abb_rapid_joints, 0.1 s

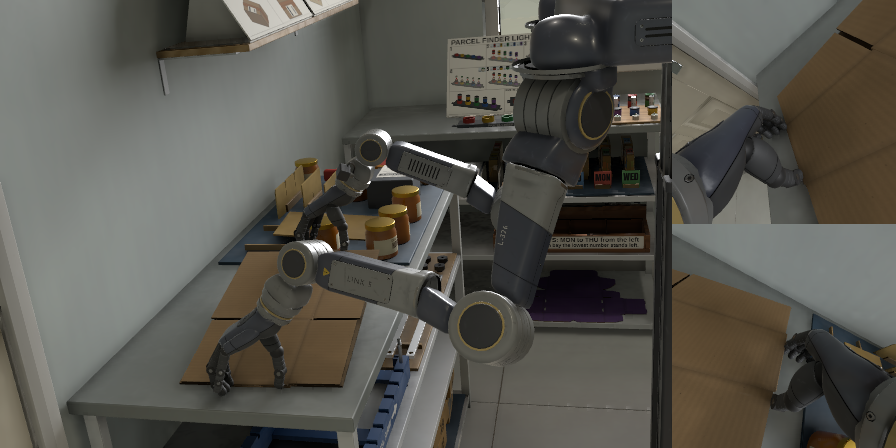R joints 5 22 -5 91 7 -76 10, 557 -179 70, 1 19 -98, 99 -11 -2, 68, tips 12 5 124, 22 88 125, 4 88 125, -12 89 122, -28 90 109. L joints 49 34 -69 83 14 -63 27, 567 239 16, 1 4 -100, -100 -9 -1, 69, tips 17 -4 124, 22 -88 125, 4 -89 125, -12 -89 122, -28 -90 109. Torso joints 564. Base. Camera 79 1292 668, 27 -90 -33, -96 -25 -11
T_ROB_R: MoveAbsJ [5.4,21.6,-4.9,91.2,7.1,-75.6,10.1], vmax, fine, tool0;
T_ROB_R: g_MoveTo 67.8;
T_ROB_R: Set_thumb [11.7,5.4,123.8];
T_ROB_R: Set_index [22.1,87.9,125.1];
T_ROB_R: Set_middle [4.4,88.4,124.9];
T_ROB_R: Set_ring [-12.5,88.7,121.6];
T_ROB_R: Set_little [-27.5,90.4,108.7];
T_ROB_L: MoveAbsJ [49.0,34.4,-68.5,83.1,13.6,-62.6,27.4], vmax, fine, tool0;
T_ROB_L: g_MoveTo 69.1;
T_ROB_L: Set_thumb [16.7,-4.3,123.9];
T_ROB_L: Set_index [21.9,-88.3,125.1];
T_ROB_L: Set_middle [4.0,-88.6,125.1];
T_ROB_L: Set_ring [-12.4,-89.0,121.5];
T_ROB_L: Set_little [-27.6,-90.4,108.8];
Set_torso [564.3];
Set_base [0.0,0.0,0.0];

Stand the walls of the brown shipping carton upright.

T_ROB_R: MoveAbsJ [2.1,24.0,-6.6,92.8,6.7,-79.3,14.5], vmax, fine, tool0;
T_ROB_R: g_MoveTo 52.7;
T_ROB_R: Set_thumb [39.5,8.5,122.8];
T_ROB_R: Set_index [29.4,85.6,125.3];
T_ROB_R: Set_middle [4.3,88.5,124.8];
T_ROB_R: Set_ring [-12.4,89.1,121.7];
T_ROB_R: Set_little [-27.5,90.5,108.6];
T_ROB_L: MoveAbsJ [49.5,33.9,-68.7,82.7,17.6,-61.1,25.2], vmax, fine, tool0;
T_ROB_L: g_MoveTo 53.8;
T_ROB_L: Set_thumb [38.4,-5.6,122.7];
T_ROB_L: Set_index [32.3,-79.8,125.3];
T_ROB_L: Set_middle [4.1,-87.6,125.2];
T_ROB_L: Set_ring [-12.4,-88.8,121.6];
T_ROB_L: Set_little [-27.5,-90.4,109.2];
Set_base [0.0,0.1,0.0];
